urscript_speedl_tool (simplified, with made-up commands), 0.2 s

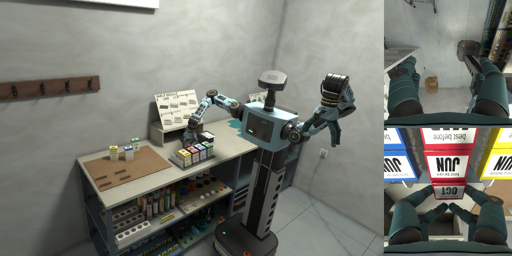R 7 848 1604, -21 95 22, -76 -1 -65, 49, tips 19 -31 131, 19 35 131, -19 8 126, -19 -7 126. L 545 388 866, 0 100 0, -61 0 79, 112, tips 19 66 131, 19 -66 131, -19 -66 131, -19 66 131. Base. Camera 969, 3 40 91, 100 -6 0

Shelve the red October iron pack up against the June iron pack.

right: speedl(in_tool([0.005, 0.000, 0.017, 0.00, 0.00, 0.00]), a=5)
right: rq_move(177)
right: set_thumb([0.000, 0.000, 0.000])
right: set_index([0.000, 0.000, 0.000])
right: set_middle([0.000, 0.000, 0.000])
right: set_ring([0.000, 0.000, 0.000])
left: speedl(in_tool([0.000, 0.000, 0.000, 0.00, 0.00, 0.00]), a=5)
left: rq_move(0)
left: set_thumb([0.000, 0.000, 0.000])
left: set_index([0.000, 0.000, 0.000])
left: set_middle([0.000, 0.000, 0.000])
left: set_ring([0.000, 0.000, 0.000])
set_base([0.000, 0.000, 0.00])
